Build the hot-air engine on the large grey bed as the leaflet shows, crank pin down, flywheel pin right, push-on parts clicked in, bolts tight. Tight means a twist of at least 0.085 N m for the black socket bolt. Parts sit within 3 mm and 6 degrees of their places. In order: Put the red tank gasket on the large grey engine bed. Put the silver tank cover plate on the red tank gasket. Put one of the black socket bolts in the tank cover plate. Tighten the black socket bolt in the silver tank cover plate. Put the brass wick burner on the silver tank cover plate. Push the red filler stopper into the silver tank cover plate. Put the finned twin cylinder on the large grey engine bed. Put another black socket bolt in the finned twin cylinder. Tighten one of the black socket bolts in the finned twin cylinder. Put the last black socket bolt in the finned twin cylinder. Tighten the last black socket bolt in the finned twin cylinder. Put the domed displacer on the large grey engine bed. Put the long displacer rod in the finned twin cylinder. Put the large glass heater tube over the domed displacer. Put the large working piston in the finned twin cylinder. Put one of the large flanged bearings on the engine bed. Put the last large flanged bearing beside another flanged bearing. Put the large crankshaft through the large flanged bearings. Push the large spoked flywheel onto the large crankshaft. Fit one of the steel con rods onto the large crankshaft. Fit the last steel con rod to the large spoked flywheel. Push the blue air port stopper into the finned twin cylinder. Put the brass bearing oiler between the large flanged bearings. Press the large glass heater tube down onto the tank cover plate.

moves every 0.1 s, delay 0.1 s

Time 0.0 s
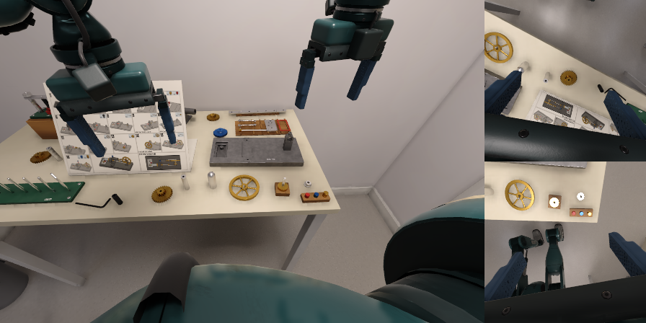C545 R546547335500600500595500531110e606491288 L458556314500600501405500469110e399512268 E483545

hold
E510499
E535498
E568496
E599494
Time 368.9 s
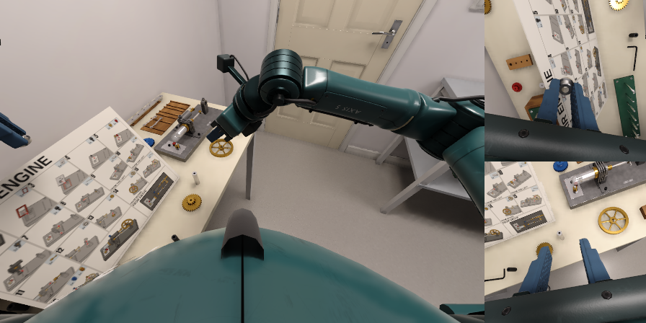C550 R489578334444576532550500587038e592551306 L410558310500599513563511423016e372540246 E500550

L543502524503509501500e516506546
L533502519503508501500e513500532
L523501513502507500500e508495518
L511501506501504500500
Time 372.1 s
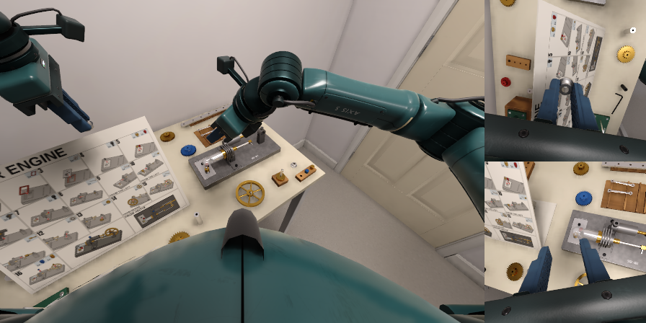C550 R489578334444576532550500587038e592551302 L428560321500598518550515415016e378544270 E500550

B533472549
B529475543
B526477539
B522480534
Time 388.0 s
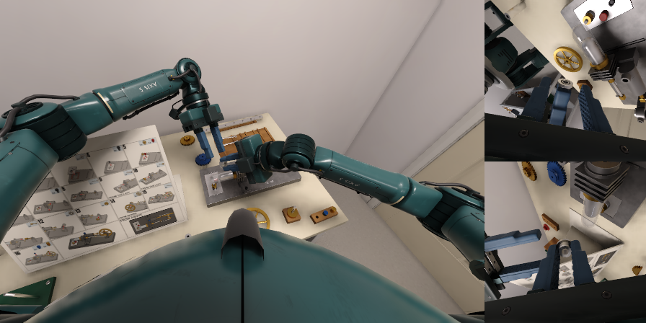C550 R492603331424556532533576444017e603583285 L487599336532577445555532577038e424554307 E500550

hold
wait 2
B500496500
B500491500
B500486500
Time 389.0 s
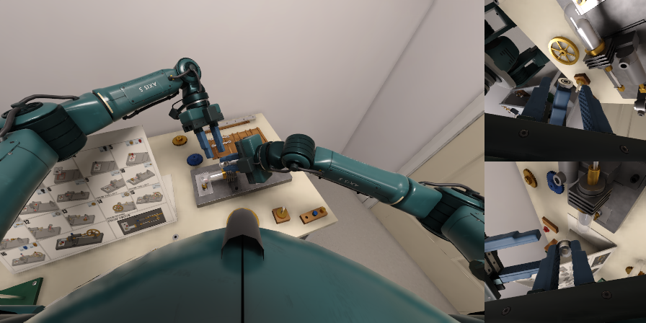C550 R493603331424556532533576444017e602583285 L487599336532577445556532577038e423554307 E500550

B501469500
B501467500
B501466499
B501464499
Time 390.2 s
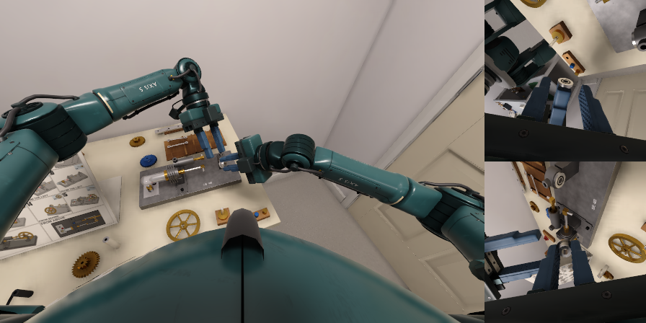C550 R492603331424556532533576444017e601583285 L487599336532577445556532577038e422554307 E500550

B501478500
B501483499
B501487499
B500491500
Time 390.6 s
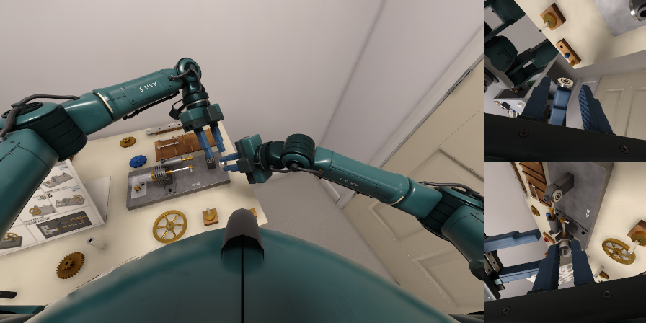C550 R492603331424556532533576444017e602583285 L487599336532577445556532577038e423554307 E500550

B500495500
hold
hold
hold
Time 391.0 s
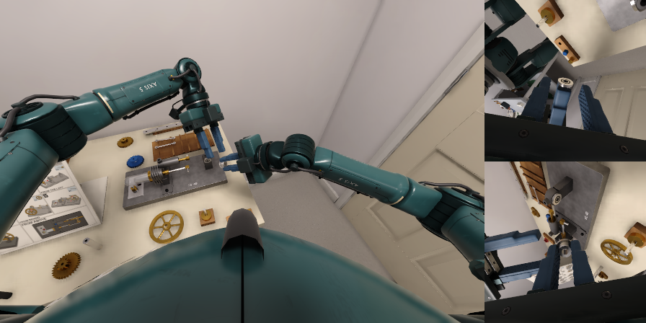C550 R492603331424556532533576444017e603583285 L487599336532577445556532577038e424554307 E500550

hold
L501501499
L502506497
L504512494499500500500
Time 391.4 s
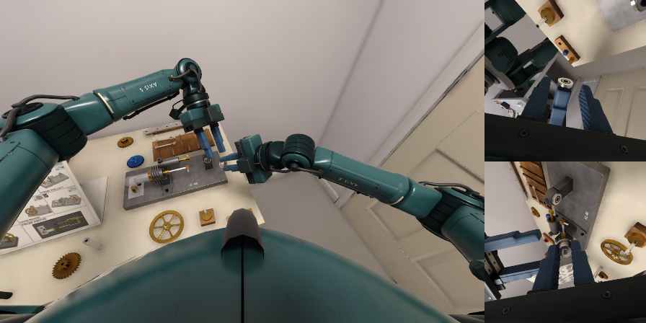C550 R492603331424556532533576444017e603583285 L488599336532577445556532577038e424554307 E500550

L504513493
L504510493
L504509493
L503509494
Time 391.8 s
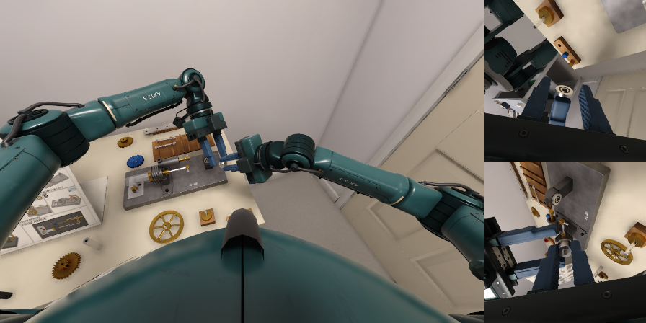C550 R492603331424556532533576444017e603583285 L489604333532576444556532576038e424556306 E500550

L502505497
hold
hold
hold
L500500500500500500462
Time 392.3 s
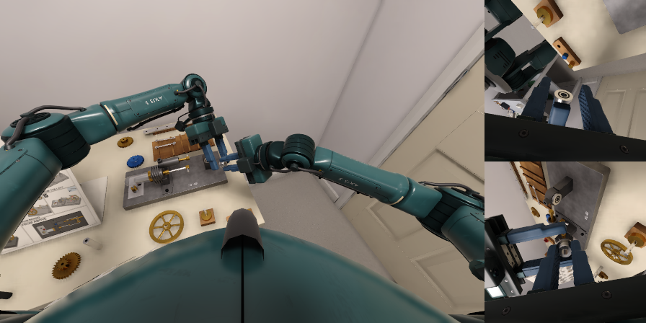C550 R492603331424556532533576444017e603583285 L490606332532576444556532576038e423558306 E500550

hold
hold
hold
hold
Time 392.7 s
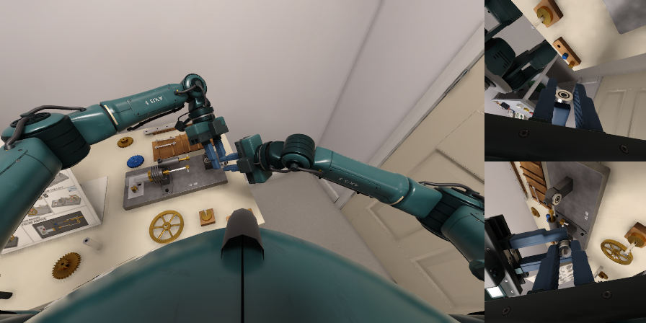C550 R492603331424556532533576444017e603583285 L490606332532576444556532576022e423558306 E500550

hold
hold
hold
R500500500500500500512
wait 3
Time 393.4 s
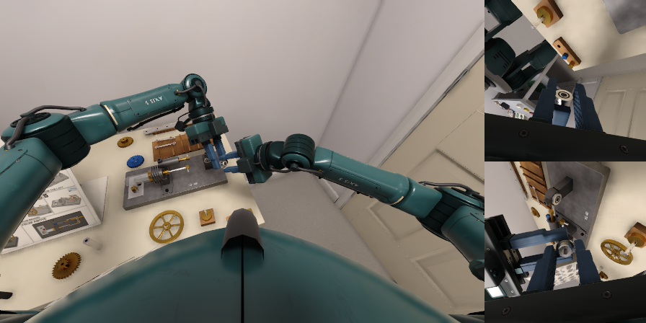C550 R492603331424556532533576444028e603583285 L490606332532576444556532576022e423558306 E500550

hold
hold
R505496498
R511492495
R517488493
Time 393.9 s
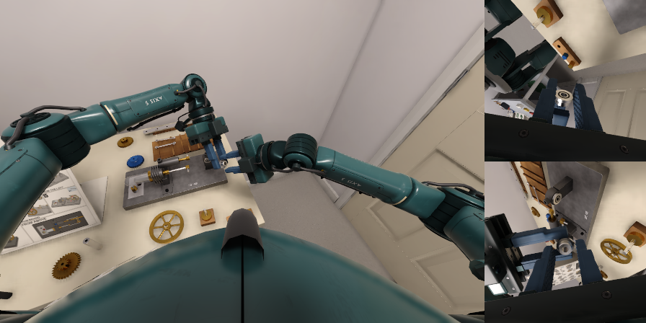C550 R494602330424556532533576444029e604583285 L490606332532576444556532576022e424558306 E500550

R518486492 L499499500501501500500
R515489494 L497495504504504499500
R511492495 L494491510508507499500
R506495498 L489488519513511499500
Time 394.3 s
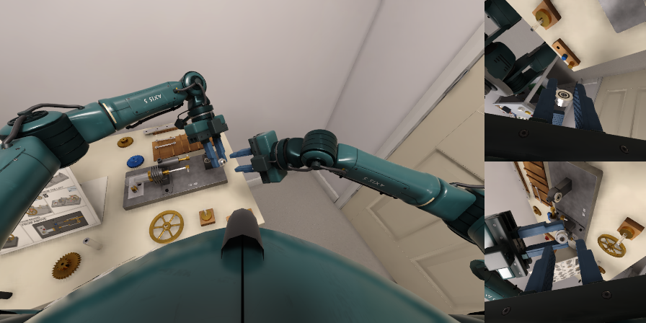C550 R501597327424556532533576444029e610579282 L489604333531579446559528575022e423557306 E500550

R502499500 L484488529517515499500
L477495540519518500500
L474506546520521501500
R500500500 L475521545519521502500
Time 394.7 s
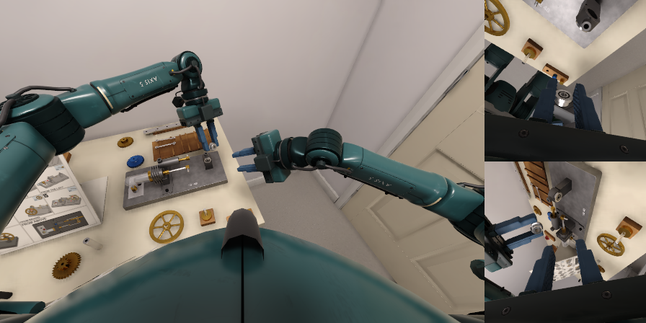C550 R502596327424556532533576444029e612578281 L481601348520590462577510564022e424550308 E500550

L477533540518519502500
L482541531515516503500
L488544521511514503500
L494538512508510503500
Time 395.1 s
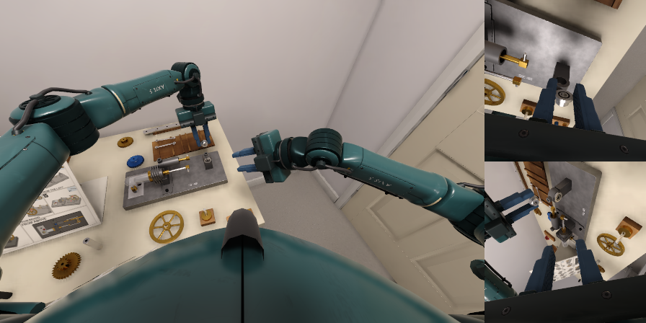C550 R502596327424556532533576444029e612578281 L472616363508598480591501541022e430552309 E500550

L498529505506506502500
L501515497503503501500
L503506490501501500500
hold
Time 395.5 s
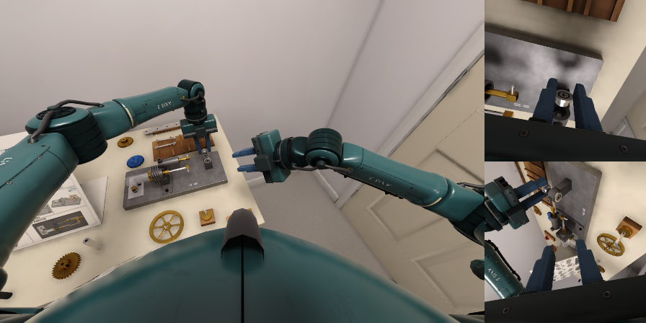C550 R502596327424556532533576444029e612578281 L471626364504599487594501533022e431557308 E500550

hold
L500500499
hold
L500500500
